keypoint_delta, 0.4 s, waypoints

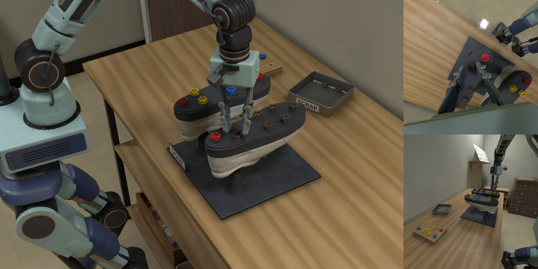R 34 808 1068, 0 100 1, -95 0 30, 31. Base. Camera 1044, -3 62 79, 100 6 0

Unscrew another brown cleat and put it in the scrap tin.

R500518499499500502499500500 B500500500
